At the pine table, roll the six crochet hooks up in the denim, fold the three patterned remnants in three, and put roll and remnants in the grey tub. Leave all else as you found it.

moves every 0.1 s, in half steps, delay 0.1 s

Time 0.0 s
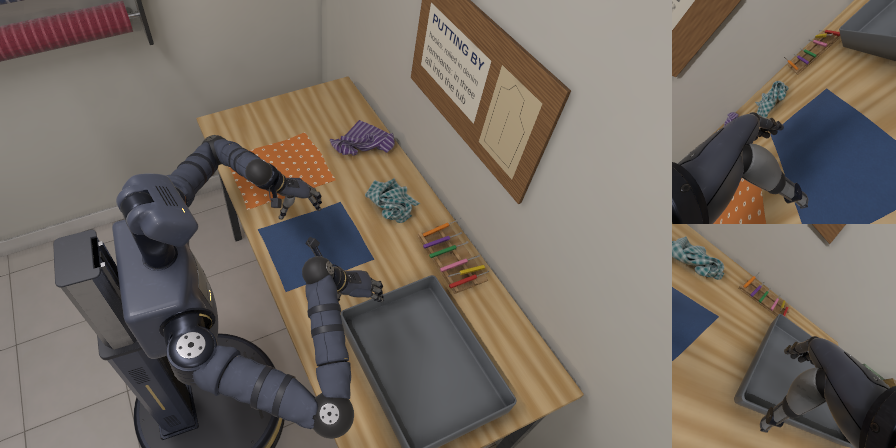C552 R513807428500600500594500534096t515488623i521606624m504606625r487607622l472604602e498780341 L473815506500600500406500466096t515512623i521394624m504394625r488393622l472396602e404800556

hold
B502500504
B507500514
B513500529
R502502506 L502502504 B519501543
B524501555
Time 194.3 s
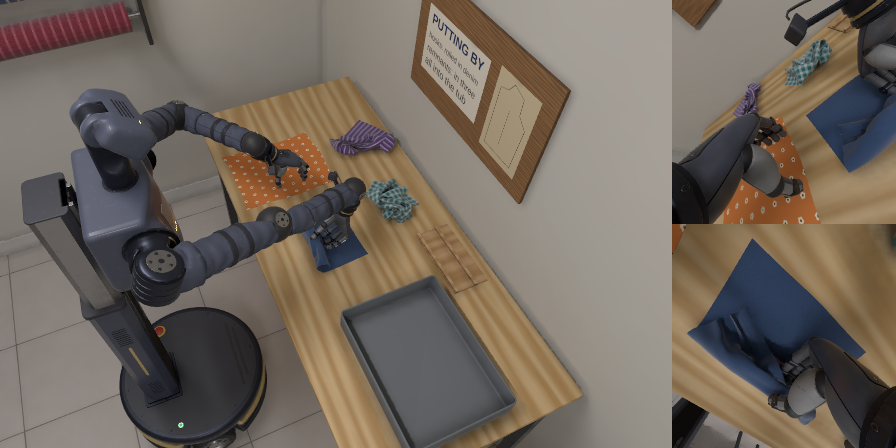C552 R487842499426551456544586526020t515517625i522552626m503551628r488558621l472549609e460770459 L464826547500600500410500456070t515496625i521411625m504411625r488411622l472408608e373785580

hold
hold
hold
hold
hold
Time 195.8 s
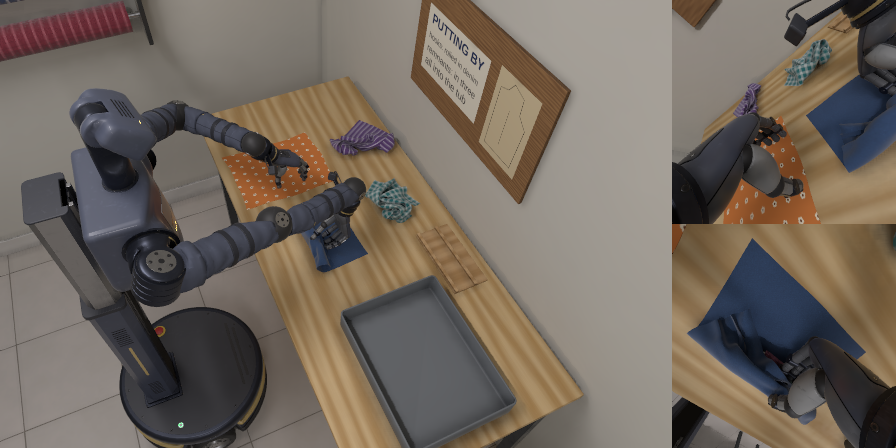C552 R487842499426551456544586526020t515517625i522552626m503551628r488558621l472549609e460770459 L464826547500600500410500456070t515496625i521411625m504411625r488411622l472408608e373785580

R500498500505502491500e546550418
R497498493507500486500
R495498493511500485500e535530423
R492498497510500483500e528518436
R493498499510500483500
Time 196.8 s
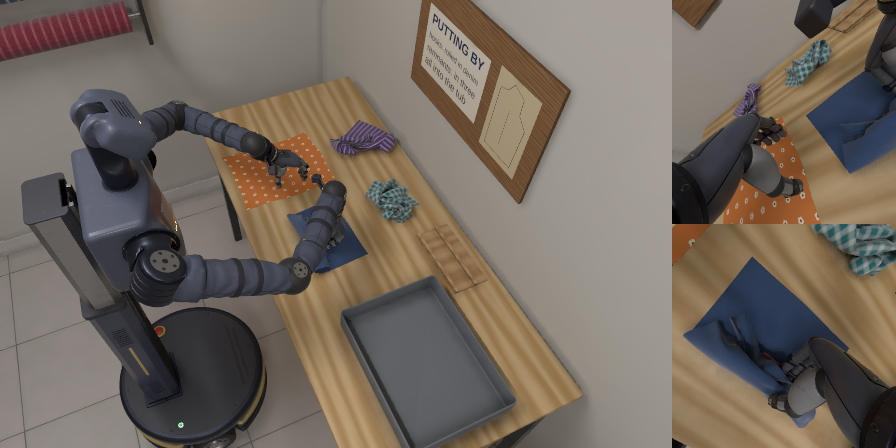C552 R486842498445577467566564539020t515517625i522552626m503551628r488558621l472549609e473784427 L464826547500600500410500456070t515496625i521411625m504411625r488411622l472408608e373785580

R494500496512500478500
R494500496513500479500
R494500496514500481500
R497500497512500482500
R497500497510500483500
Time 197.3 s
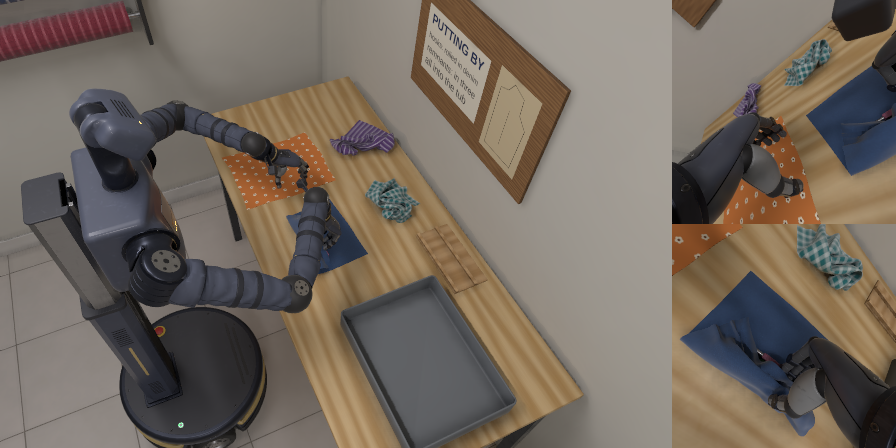C552 R485842498462590478577544546020t515517625i522552626m503551627r488558621l472549609e474787417 L464826547500600500410500456070t515496625i521411625m504411625r488411622l472408608e373785580

R495500498508500484500
R497500497505500487500
R497500499504500494500
hold
hold
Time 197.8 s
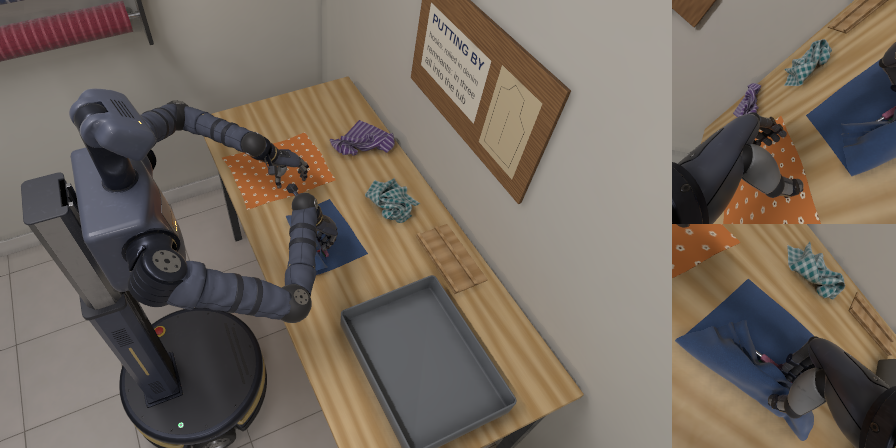C552 R485842498474595485582530548020t515517625i522552626m503551627r488558621l472549609e473789412 L464826547500600500410500456070t515496625i521411625m504411625r488411622l472408608e373785580

hold
hold
R500498500
hold
hold
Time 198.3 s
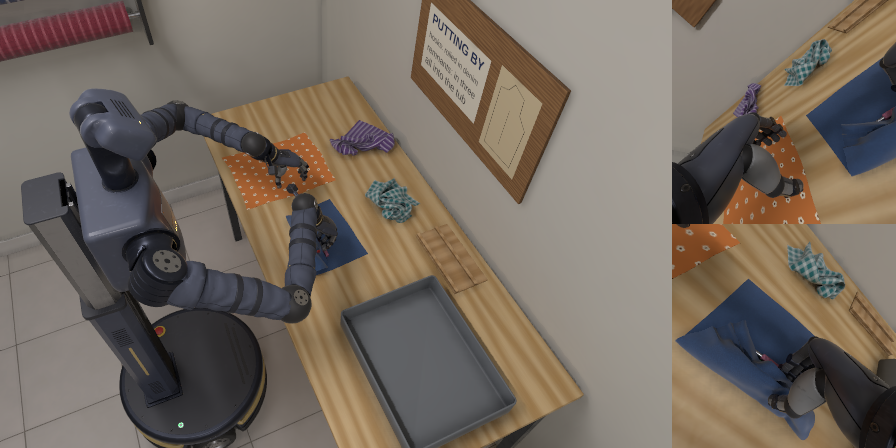C552 R485842498474595485582530548020t515517625i522552626m503551627r488558621l472549609e473789412 L464826547500600500410500456070t515496625i521411625m504411625r488411622l472408608e373785580

R500500500501500497500
hold
R499500498500500500500
hold
hold
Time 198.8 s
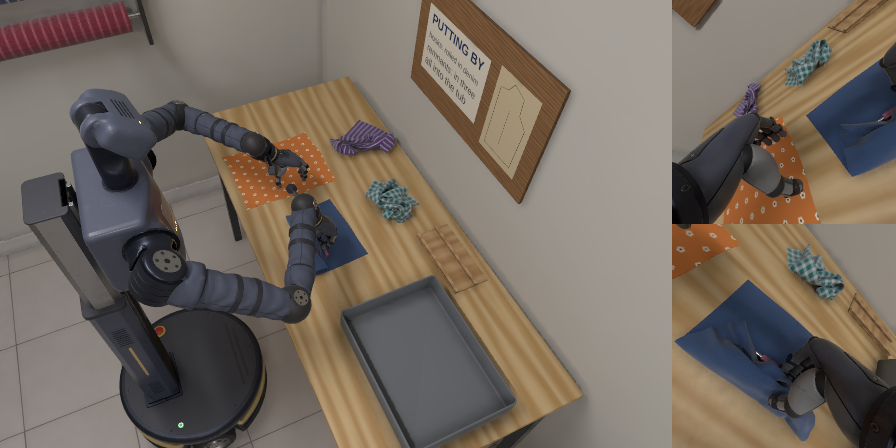C552 R485842498475596485582529548020t515517625i522552626m503551627r488558621l472549609e473789412 L464826547500600500410500456070t515496625i521411625m504411625r488411622l472408608e373785580

hold
hold
hold
hold
hold
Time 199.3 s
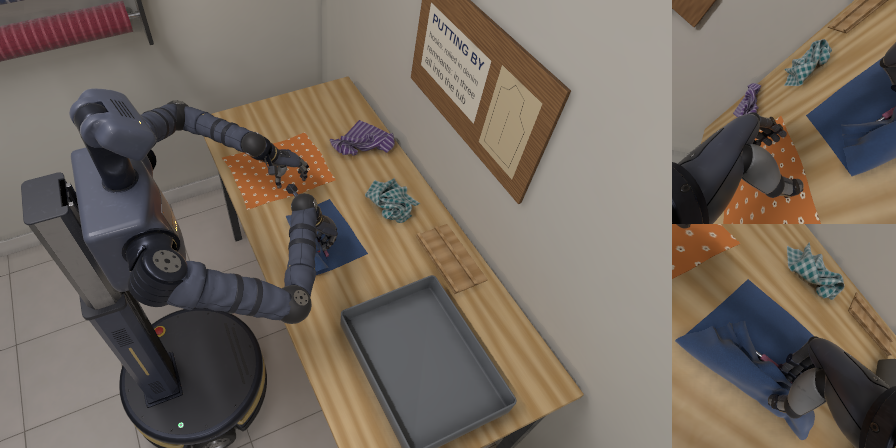C552 R485842498474596485582530548020t515517625i522552626m503551627r488558621l472549609e473789412 L464826547500600500410500456070t515496625i521411625m504411625r488411622l472408608e373785580

hold
hold
hold
hold
hold
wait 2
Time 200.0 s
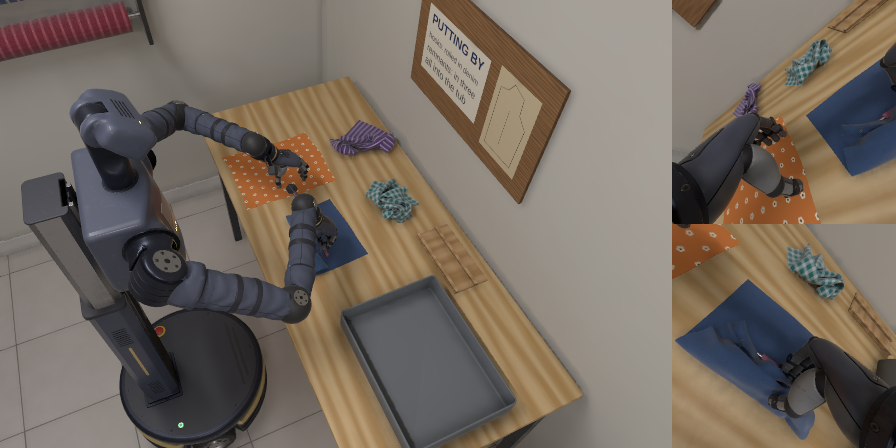C552 R485842498474596485582530548020t515517625i522552626m503551627r488558621l472549609e473789412 L464826547500600500410500456070t515496625i521411625m504411625r488411622l472408608e373785580

hold
hold
hold
hold
hold
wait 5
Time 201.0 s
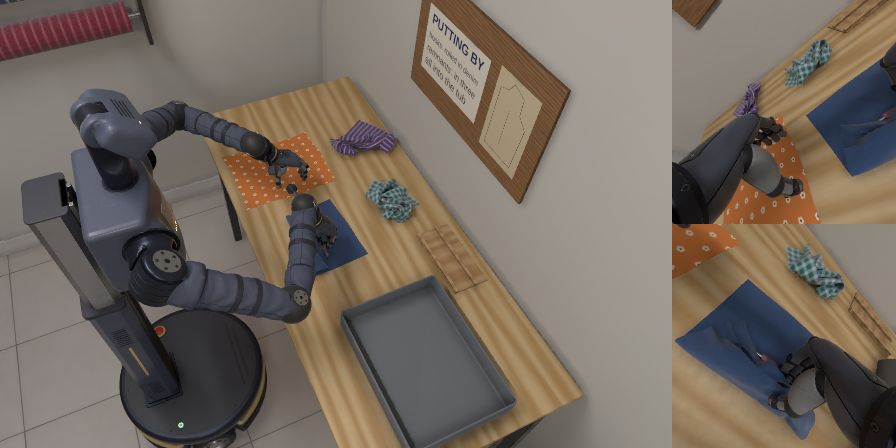C552 R485842498474596485582530548020t515517625i522552626m503551627r488558621l472549609e473789412 L464826547500600500410500456070t515496625i521411625m504411625r488411622l472408608e373785580

hold
hold
hold
hold
hold
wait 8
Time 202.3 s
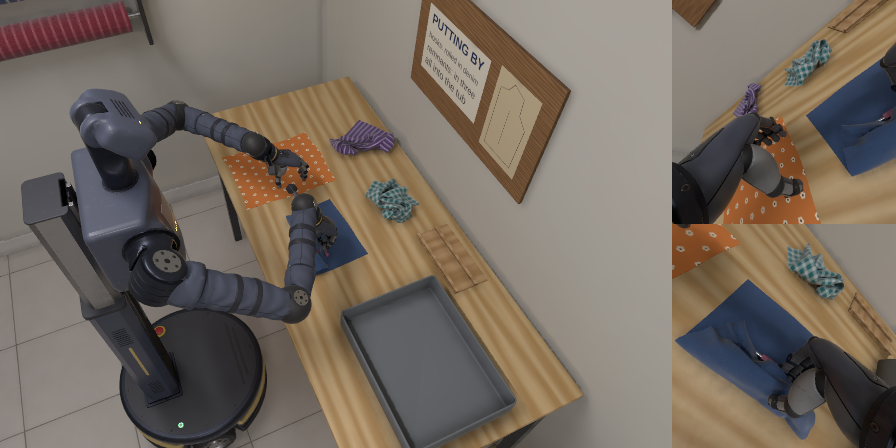C552 R485842498474596485582530548020t515517625i522552626m503551627r488558621l472549609e473789412 L464826547500600500410500456070t515496625i521411625m504411625r488411622l472408608e373785580

hold
Rr500501500
Rt500512498i499497499m500498498r500503501l499504501
R500498500t500505500i500511502m500509501r499512501l497516502
R500496500t500497500i501525501m500528501r500520501l499529501
R500494500t500493500i500523500m500524499r500516500l502529499
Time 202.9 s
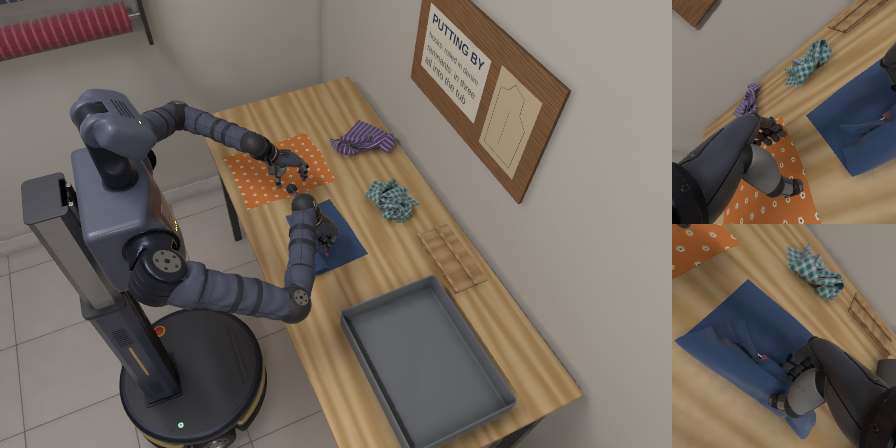C552 R485842498474596485582530548021t515518625i522555627m503554628r488563622l470555611e473789412 L464826547500600500410500456070t515496625i521411625m504411625r488411622l472408608e373785580

R500494500i499517498m501515497r500512499
R503496501i499509498m501509497l502508498
R503496501
R501494502m500503500r500501500
R501494502
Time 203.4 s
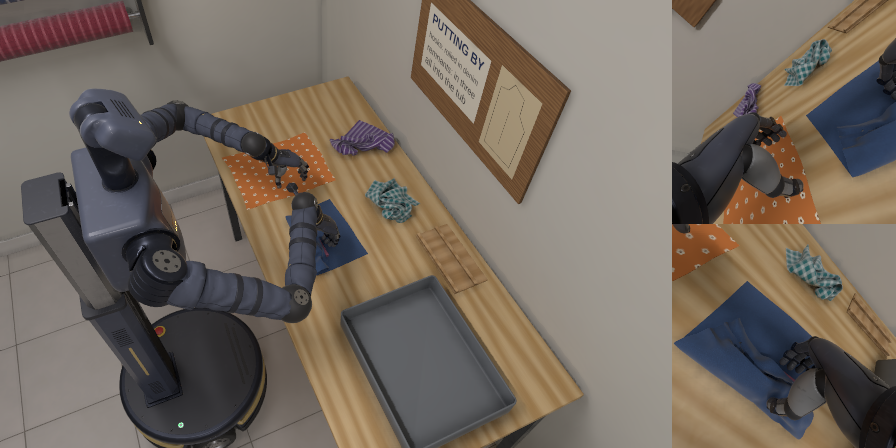C552 R485841498474596485582530548055t515512625i521581625m504581625r487582621l472584609e473789412 L464826547500600500410500456070t515496625i521411625m504411625r488411622l472408608e373785580

R503494501
R503494501
R503494501
R503490501
R503486501
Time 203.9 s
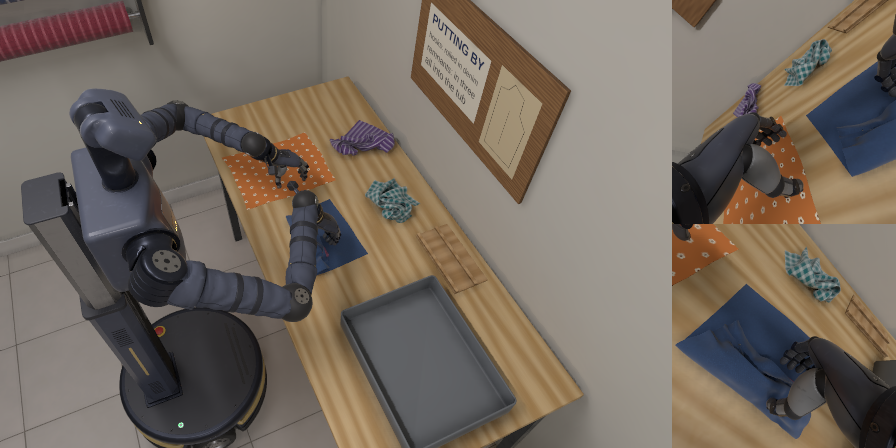C552 R486839498474596485582530548056t515511625i521582625m504582626r487583621l472584609e474788412 L464826547500600500410500456070t515496625i521411625m504411625r488411622l472408608e373785580

R503482501
R503480503
R506474504
R510468502
R519466499503498492500
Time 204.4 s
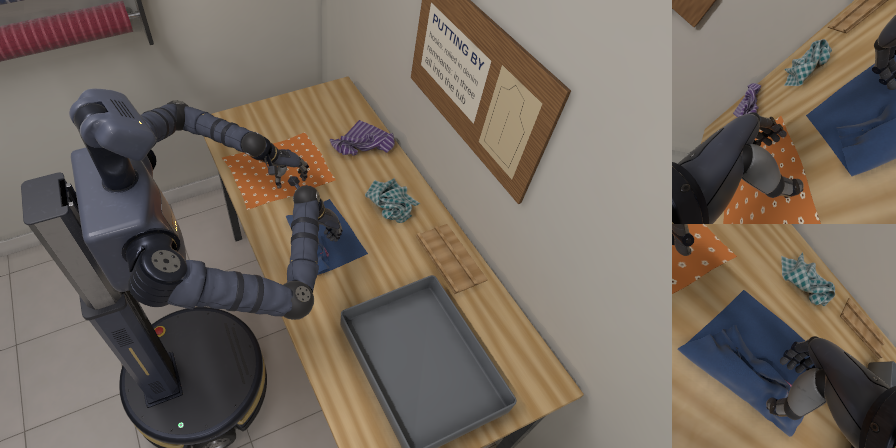C552 R487834499475596485582529548056t515511625i521582625m504582626r487583621l472584609e475786413 L464826547500600500410500456070t515496625i521411625m504411625r488411622l472408608e373785580

R532468493509494485500
R550474485512496482500
R568480480512498482500
R581488477512500482500
R588496476510500483500
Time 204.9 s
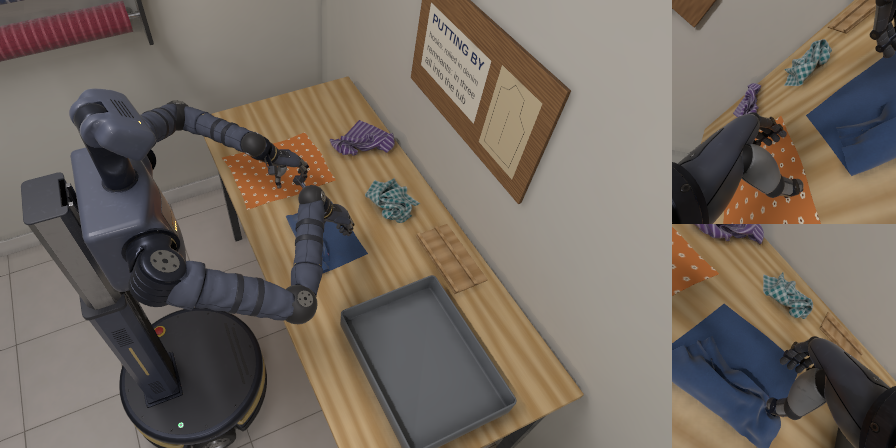C552 R498827497487599492584515552056t515511625i521582625m504582626r487583621l472584609e477783407 L464826547500600500410500456070t515496625i521411625m504411625r488411622l472408608e373785580

R578502478508500484500
R563504480509500485500
R546504485
R529504492
R514502498
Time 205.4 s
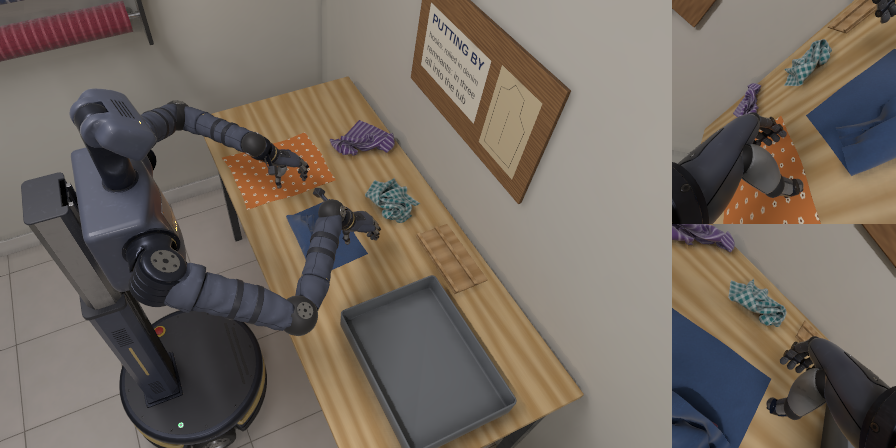C552 R518827492500600500585501553055t515511625i521582625m504582626r487583621l472584609e477782400 L464826547500600500410500456070t515496625i521411625m504411625r488411622l472408608e373785580

hold
hold
hold
R494500500t500492500i500508500m500509500r500508500l500508499 L504500498500502500500t500492500i500508500m500508500r500508500l500511501
R486502502t500484500i499516500m500517500r500517500l500515496 L506500500500504500500t500489500i500512500m500512500r500512500l500515501
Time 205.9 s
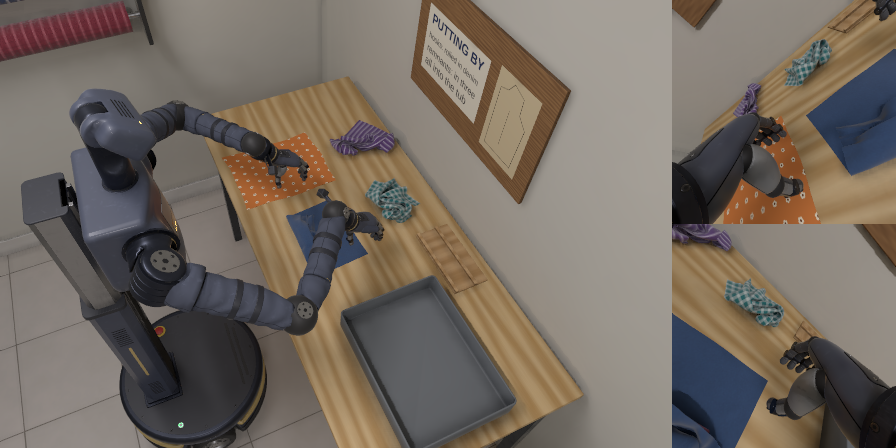C552 R520827492500600500585500553056t515511625i521582625m504582626r487583621l472585609e478782400 L464826547500600500410500456069t515496625i521411625m504411625r488411622l472409608e373785580

R477502503500502500500t500478498i500522499m500522500r500521500l500518493 L511502500500506500500t500489500i500512500m500512500r500512500l500513500
R473500503 L513502499500508500500t500490500i500510500m500510500l500504500
R473500503r500507500e501498497 L514504498500508500500t500492500i500505500m500505500r500505500l500503500
R473500503i500501500r500503500 L516504498500508500500t500497500i500504500m500503500r500504500
R474498505500502500500 L516504498500510500500
